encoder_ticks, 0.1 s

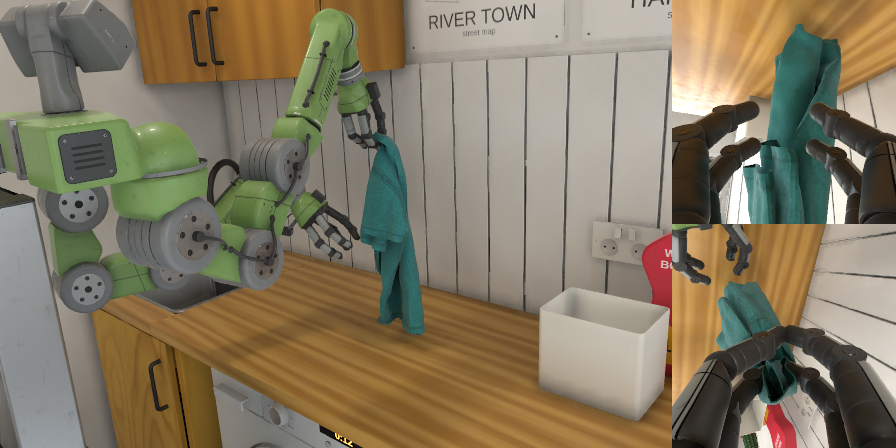R joints -13 60 71 12 103 165 100, 636 -75 1382, 41 7 -91, 87 27 41, 0, tips 18 -3 147, 18 6 148, -18 5 147, -18 -11 148. L joints -8 -4 80 53 74 -117 -89, 590 -19 1150, 36 -62 -70, 87 50 0, 42, tips 18 29 146, 18 -29 146, -18 -29 146, -18 29 146. Torso joints 751. Base. Camera -300 -1005 1567, 64 72 -27, 74 -67 -8
1899,2728,2859,2185,3224,3923,3188,0,18,-3,147,18,6,148,-18,5,147,-18,-11,148,1955,2005,2955,2649,2888,716,1037,42,18,29,146,18,-29,146,-18,-29,146,-18,29,146,751,0,0,2048

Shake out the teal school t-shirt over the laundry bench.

1899,2728,2861,2183,3223,3924,3188,0,18,23,131,18,-31,122,-18,-31,123,-18,28,123,1959,2011,2949,2646,2898,718,1021,42,18,29,146,18,-29,146,-18,-29,146,-18,29,146,751,0,0,2048
